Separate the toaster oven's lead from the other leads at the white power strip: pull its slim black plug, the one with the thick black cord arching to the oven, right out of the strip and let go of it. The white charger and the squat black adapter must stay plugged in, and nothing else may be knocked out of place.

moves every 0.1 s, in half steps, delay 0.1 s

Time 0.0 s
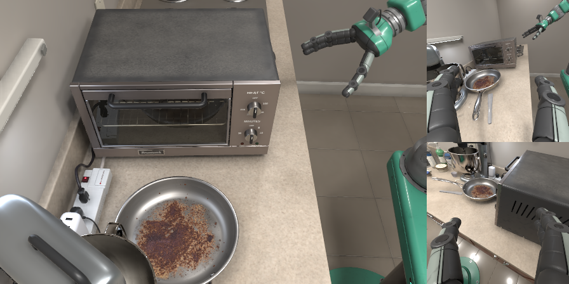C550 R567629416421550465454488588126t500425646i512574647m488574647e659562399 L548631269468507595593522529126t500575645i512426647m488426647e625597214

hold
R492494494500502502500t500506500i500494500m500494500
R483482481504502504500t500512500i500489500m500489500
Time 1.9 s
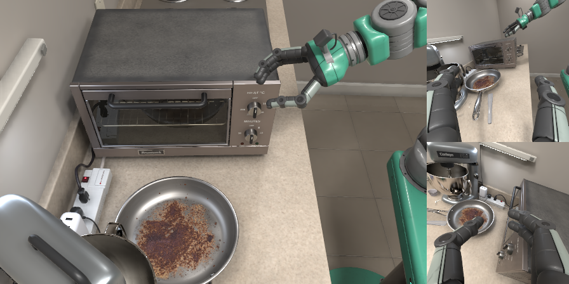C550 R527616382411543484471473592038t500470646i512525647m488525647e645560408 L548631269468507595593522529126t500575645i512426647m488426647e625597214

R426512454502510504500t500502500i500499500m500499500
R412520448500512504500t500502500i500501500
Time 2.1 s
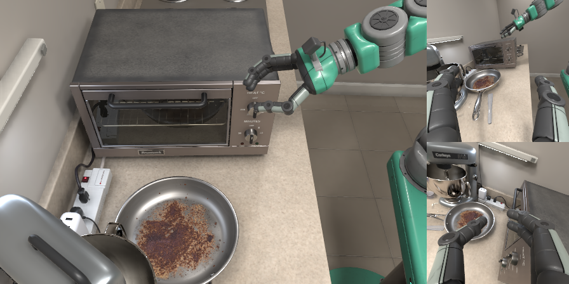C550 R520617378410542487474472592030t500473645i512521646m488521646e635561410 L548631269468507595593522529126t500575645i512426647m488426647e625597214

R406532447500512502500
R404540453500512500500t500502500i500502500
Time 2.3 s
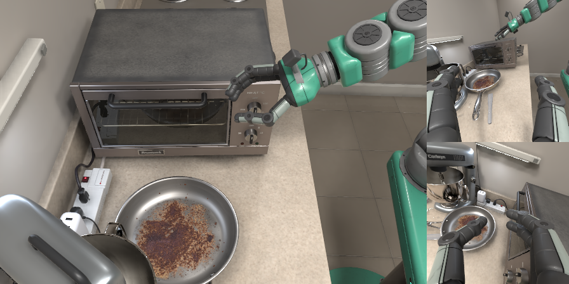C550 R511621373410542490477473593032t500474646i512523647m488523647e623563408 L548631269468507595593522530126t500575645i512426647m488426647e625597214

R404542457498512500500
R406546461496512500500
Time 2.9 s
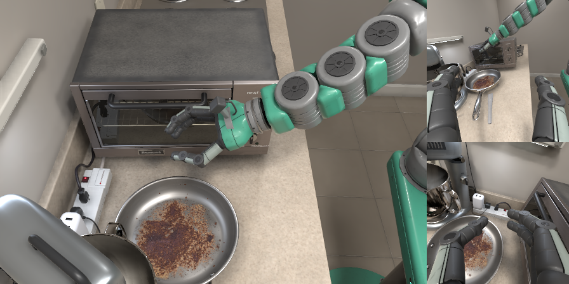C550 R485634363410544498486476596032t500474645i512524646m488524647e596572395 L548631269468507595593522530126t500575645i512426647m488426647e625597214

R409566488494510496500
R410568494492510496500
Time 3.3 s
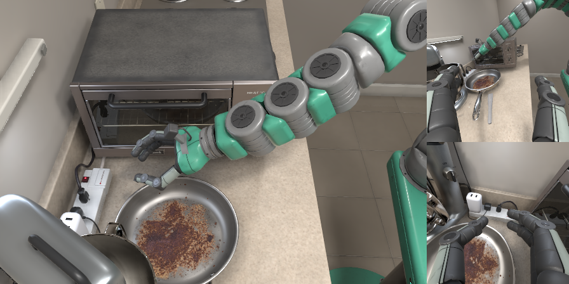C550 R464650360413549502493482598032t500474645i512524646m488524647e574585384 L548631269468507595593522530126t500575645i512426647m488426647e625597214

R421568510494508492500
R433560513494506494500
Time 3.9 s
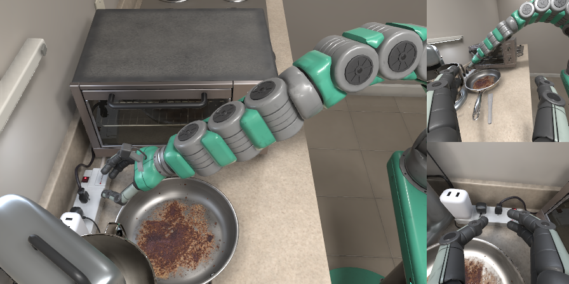C550 R448665362417555505498488599032t500474645i512524646m488524647e559598379 L548631269468507595593522530126t500575645i512426647m488426647e625597214

hold
hold
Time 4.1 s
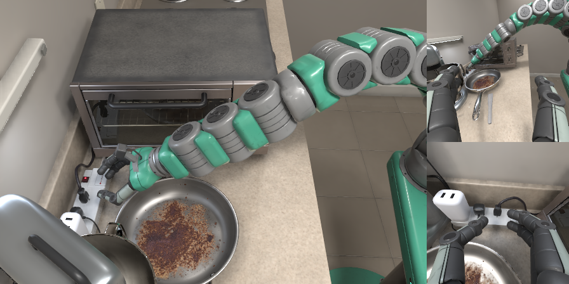C550 R446667363417555505498489599032t500474645i512524646m488524647e557600379 L548631269468507595593522529126t500575645i512426647m488426647e625597214

hold
hold
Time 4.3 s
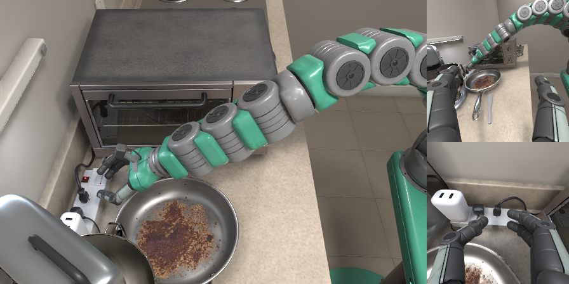C550 R446667363417555505498488599032t500474645i512524646m488524647e557600379 L548631269468507595593522529126t500575645i512426647m488426647e625597214

R490510502
R478520501
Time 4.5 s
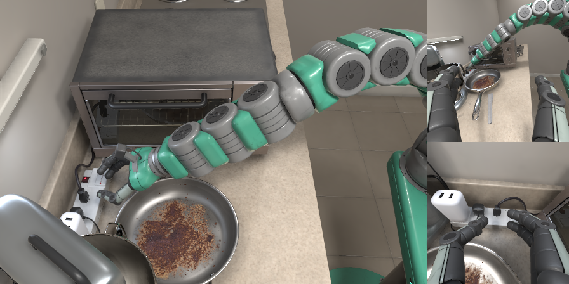C550 R445668363417555505498488599032t500474645i512524646m488524647e556601379 L548631269468507595593522529126t500575645i512426647m488426647e625597214

R468530502500498500500
R462530504500498500500
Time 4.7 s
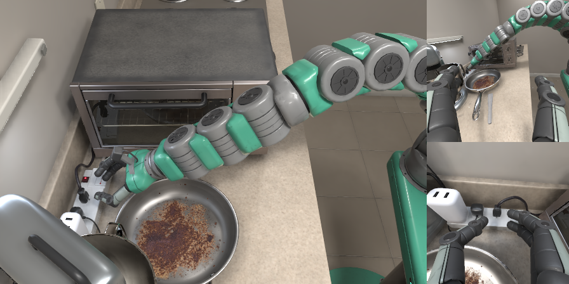C550 R443670363417556505498488599032t500474645i512524646m488524647e555602378 L548631269468507595593522529126t500575645i512426647m488426647e625597214

R458532504
R460534500500498500500
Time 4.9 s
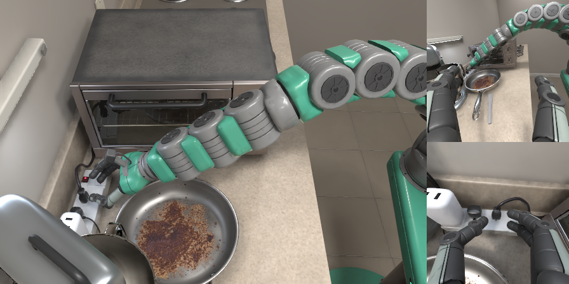C550 R438674364417556505498488599032t500474645i512524646m488524647e550608377 L548631269468507595593522529126t500575645i512426647m488426647e625597214

R466528502
R470520505
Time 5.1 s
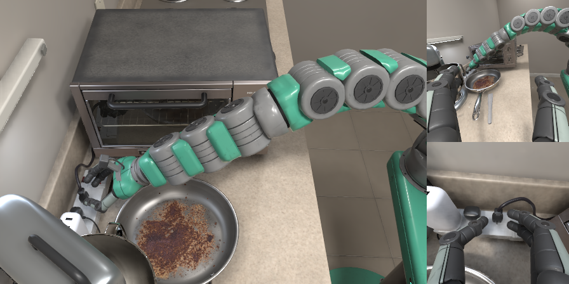C550 R435677364417556504497488599032t500474645i512524646m488524647e548610376 L548631269468507595593522529126t500575645i512426647m488426647e625597214

R478518503
R484514499
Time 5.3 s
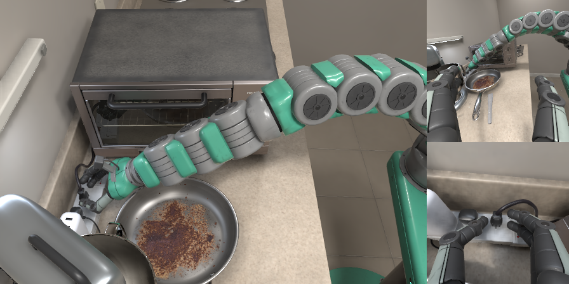C550 R432679364417556504497488599032t500474645i512524646m488524647e545614375 L548631269468507595593522529126t500575645i512426647m488426647e625597214

R492512500
R496514502
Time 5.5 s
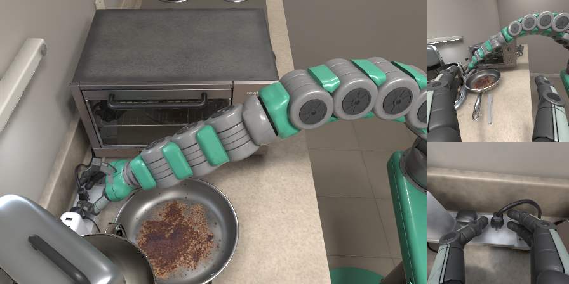C550 R431681364417556504497488599031t500475645i512524646m488524647e544615374 L548631269468507595593522529126t500575645i512426647m488426647e625597214

R500516502
R500518500
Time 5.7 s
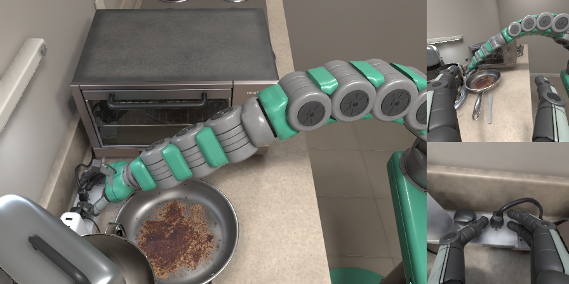C550 R431681364417555504497488599031t500475645i512524646m488523646e544616374 L548631269468507595593522529126t500575645i512426647m488426647e625597214

R500520500
Rm500501501
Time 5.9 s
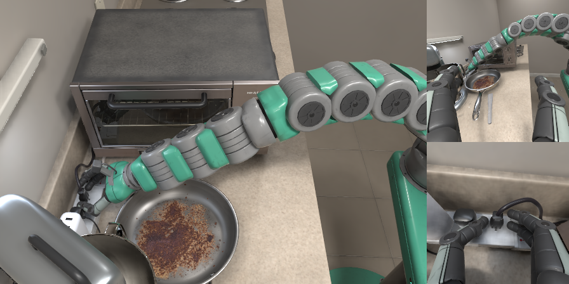C550 R430681364416555504497487599031t500475645i512524646m488524646e544616374 L548631269468507595593522529126t500575645i512426647m488426647e625597214

hold
hold
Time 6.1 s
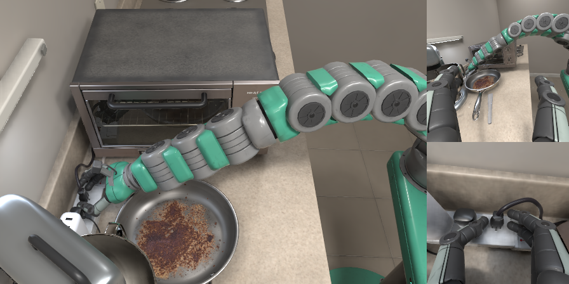C550 R430681364416555504497487599031t500475645i512524646m488524646e544616374 L548631269468507595593522529126t500575645i512426647m488426647e625597214

Rt500505500i500495500m500497501
hold
hold
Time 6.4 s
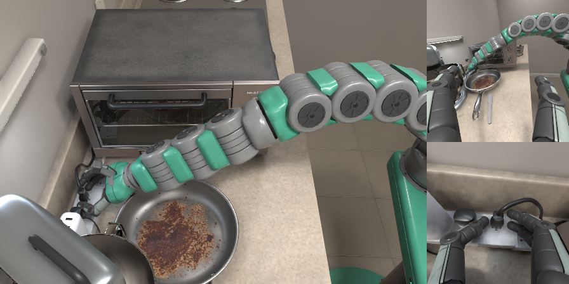C550 R430681364416555504497487599027t500478645i512521646m488523646e544616374 L548631269468507595593522529126t500575645i512426647m488426647e625597214

Rt500500501i500495500m500496501
Rt500499500i500495500
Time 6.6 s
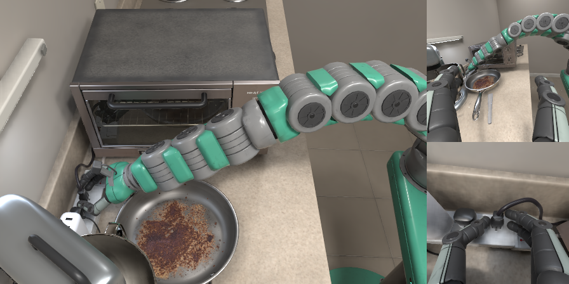C550 R431681364416555505497487599026t500478646i512519646m488524646e544616374 L548631269468507595593522529126t500575645i512426647m488426647e625597214

Rm500499501
R500518500t500502499i500499500m500500501
Rt500517494i500490496m500490497
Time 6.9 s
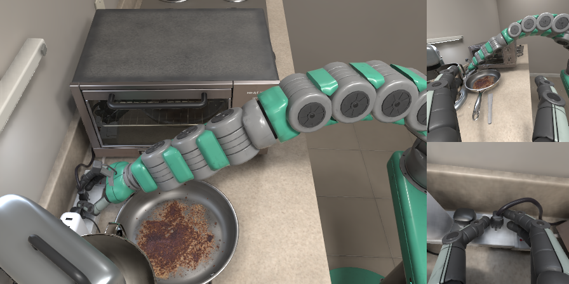C550 R431681364416555505497487599025t500478646i512517647m488523646e544616374 L548631269468507595593522529126t500575645i512426647m488426647e625597214

Rt500530485i500479490m500478492
Rt500538478i500471485m500470488
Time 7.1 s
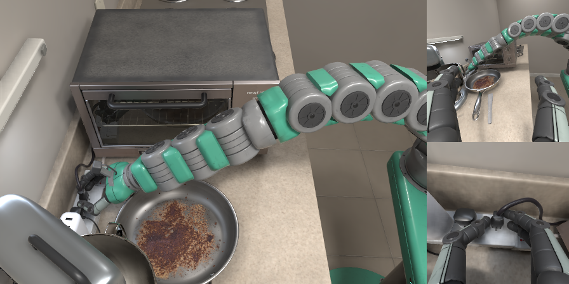C550 R430681364416555505497487599021t500481645i512516646m488523646e544616374 L548631269468507595593522529126t500575645i512426647m488426647e625597214

R500518504490502498500t500536478m500470488
R502516506480504499500i500471486
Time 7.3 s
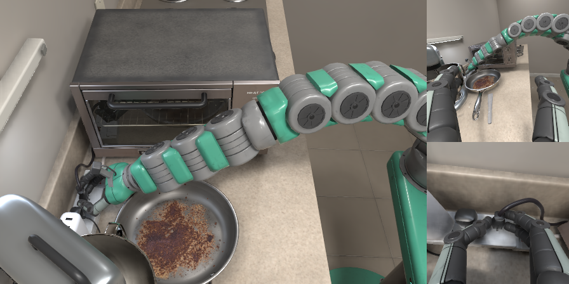C550 R430681364416555504497487599016t500483644i512516646m488517644e544616374 L548631269468507595593522529126t500575645i512426647m488426647e625597214

R502514508470506499500m500477491
R502514508466506498500
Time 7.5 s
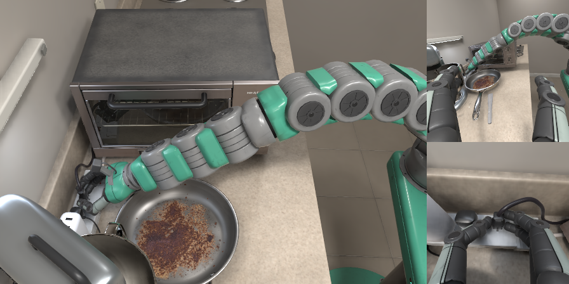C550 R430681364416555502498494600016t500483644i512515646m488517643e544616375 L548631269468507595593522529126t500575645i512426647m488426647e625597214

R502514510464506498500 L500500500
R502514510464508498500
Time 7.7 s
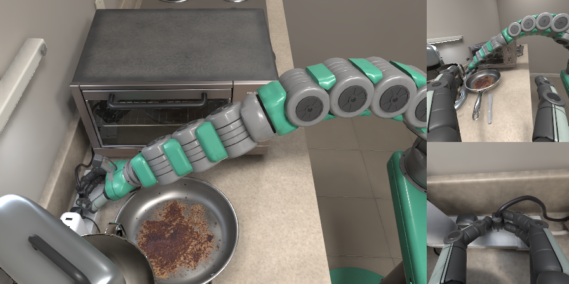C550 R430681364416555498500503600015t500482644i512513645m488517643e544616377 L548631269468507595593522529126t500575645i512426647m488426647e625597214

R502514510470506499500
R502516508480504499500
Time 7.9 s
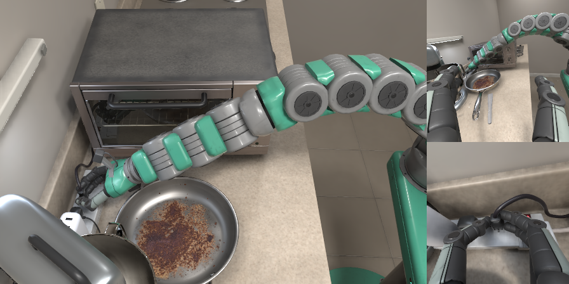C550 R430681365416554494502514599014t500482645i512509644m488517643e544615381 L548631269468507595593522529126t500575645i512426647m488426647e625597214

hold
hold
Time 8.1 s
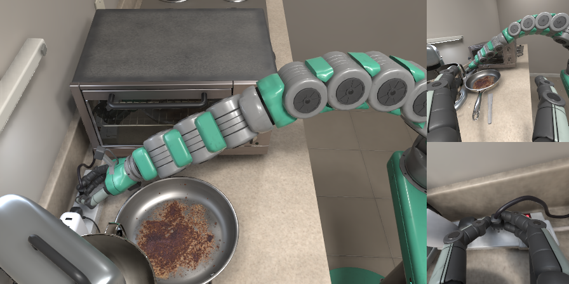C550 R430680365416554493502517599014t500482644i512509644m488516644e544615382 L548631269468507595593522529126t500575645i512426647m488426647e625597214

R502518506
R502518506496502498500
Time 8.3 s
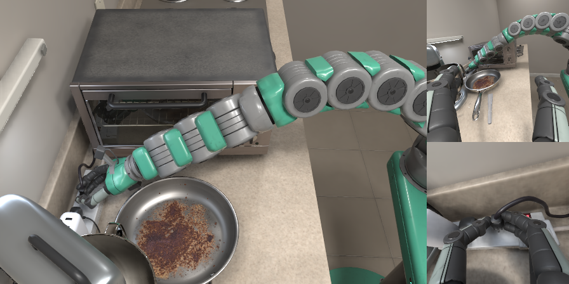C550 R430680365416554492502518598014t500482644i512510644m488516644e544615382 L548631269468507595593522529126t500575645i512426647m488426647e625597214

R502510504506500498500
R502500502514498497500
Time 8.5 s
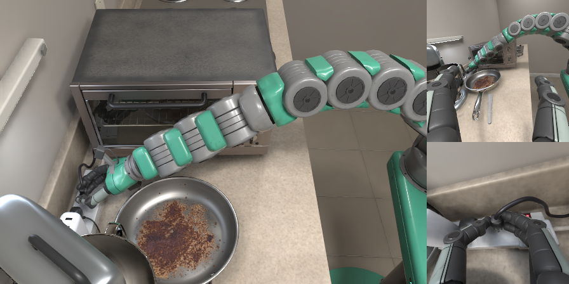C550 R430680365416554493502516599014t500482644i512510644m488516644e544615382 L548631269468507595593522529126t500575645i512426647m488426647e625597214

R500488500520496499500
R500478498522496499500
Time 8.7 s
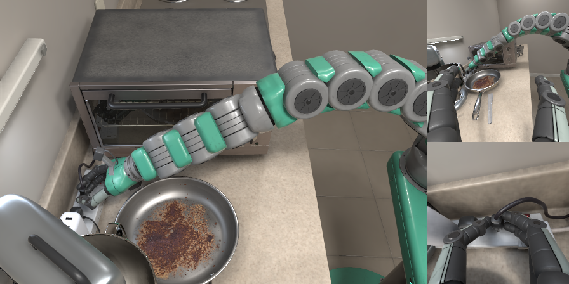C550 R430680365417555496501509600014t500482644i512510644m488517644e544613380 L548631269468507595593522529126t500575645i512426647m488426647e625597214

R500472496518496501500
R502478496512498499500t500528485i500482491m500478491
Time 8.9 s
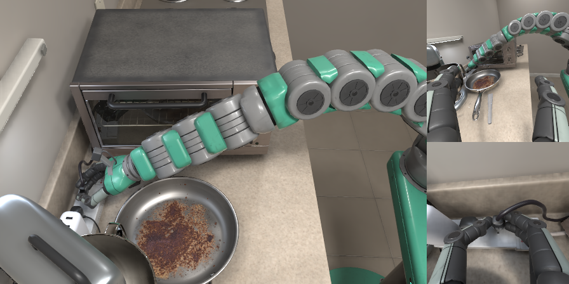C550 R430677365417555498500503600013t500484643i512510644m488518645e544613379 L548631269469507595593522529126t500575645i512426647m488426647e625597214

R502488500506500498500t500523489i500486493m500482493
hold
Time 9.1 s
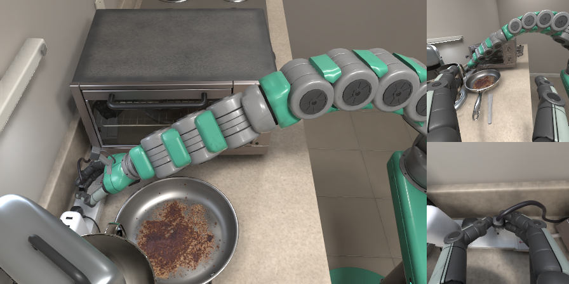C550 R431675365417556500499499600013t500484643i512510644m488518645e545611377 L548631269468507595593522529126t500575645i512426647m488426647e625597214

hold
hold
R510490504496506498500
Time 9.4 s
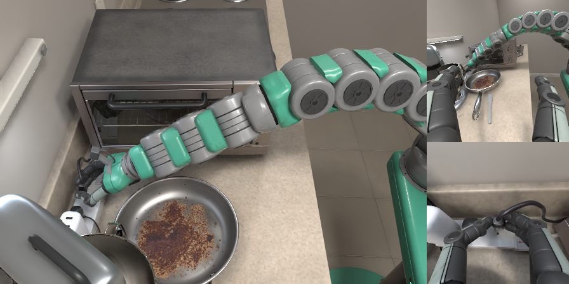C550 R431675365417556500499499600013t500484644i512510644m488518645e545611377 L548631269468507595593522529126t500575645i512426647m488426647e625597214

R521482513492512494500
R537482524488518491500t500524488i500484492m500480492
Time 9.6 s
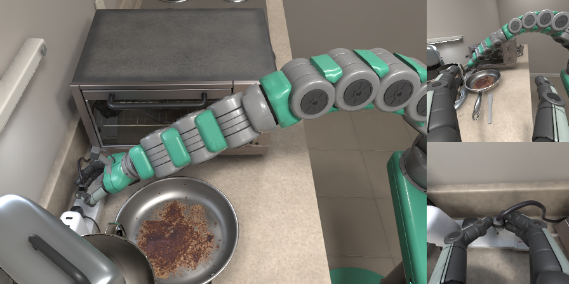C550 R431675365417556500501500600013t500484644i512510644m488518645e545610377 L548631269468507595593522529126t500575645i512426647m488426647e625597214

R550494533487522487500
R560502541487524485500t500528485i500481490m500477490
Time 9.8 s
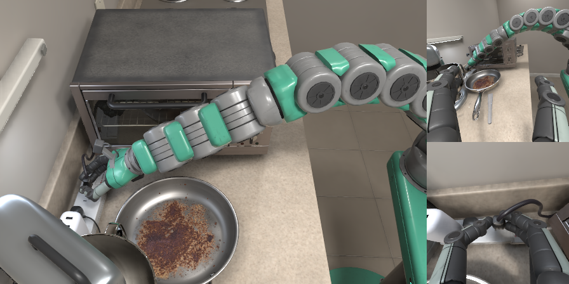C550 R436673368420559504508505600013t500484644i512510644m488518645e549605379 L548631269468507595593522529126t500575645i512426647m488426647e625597214

R562510541485524485500t500531482i500478488m500474488
R550530535485524485500t500532481i500477487m500473487
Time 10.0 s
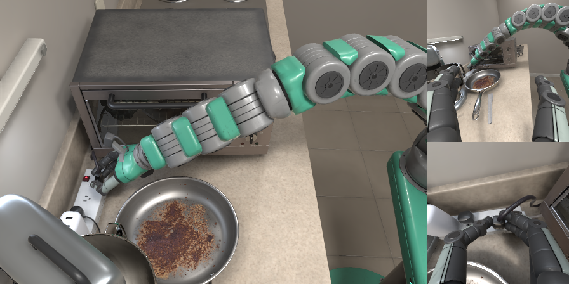C550 R442673372423563507517510598013t500484644i512510644m488518645e552601382 L548631269469507595593522529126t500575645i512426647m488426647e625597214

R535546524485524485500
R517544515487522487500i500478488
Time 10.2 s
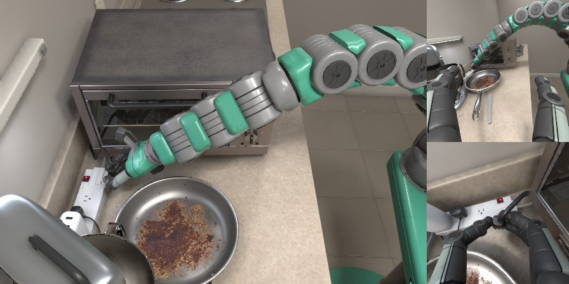C550 R447677375427568510525514596013t500484644i512510644m488518645e553601383 L548631269468507595593522529126t500575645i512426647m488426647e625597214

R508538506489518489500t500527486i500482491m500476490
R504530504494512494500t500522490i500488494m500480492
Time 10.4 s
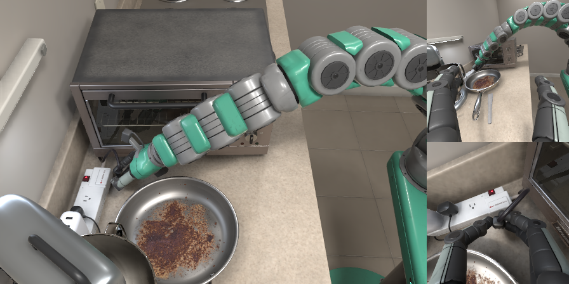C550 R449681377430571511533517593012t500484643i512508643m488518645e551603382 L548631269468507595593522529126t500575645i512426647m488426647e625597214

R504522504498506496500t500524489i500487494m500479491
R504512502t500527486i500484492m500476489
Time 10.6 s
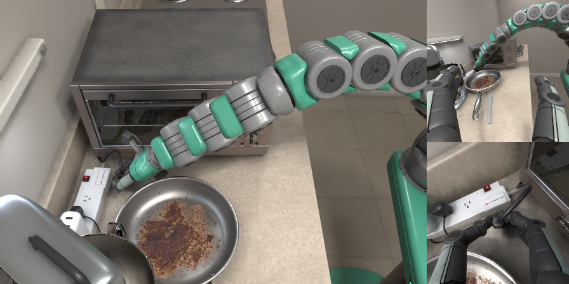C550 R449684377432572513536518591012t500484644i512508643m488519645e551604382 L548631269468507595593522529126t500575645i512426647m488426647e625597214

Rt500530483i500482491m500473488
R500502500t500531481i500481490m500471486
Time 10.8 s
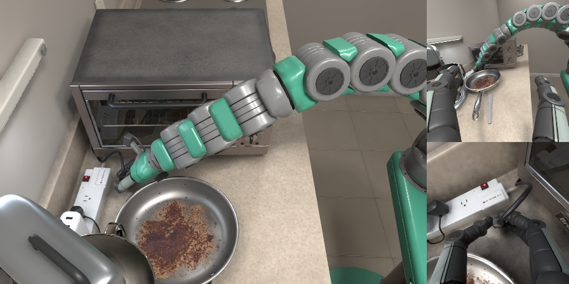C550 R449685377432573513537518591011t500485644i512507643m488519645e551604382 L548631269468507595593522529126t500575645i512426647m488426647e625597214

Rt500532481i500481490m500469485
hold
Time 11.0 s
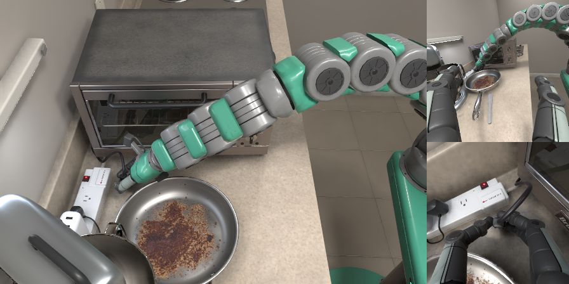C550 R449685377432573513537518591010t500485643i512506643m488519645e551604382 L548631269468507595593522529126t500575645i512426647m488426647e625597214

Rt500525488i500487494m500476490
Rt500509497i500496499m500491498
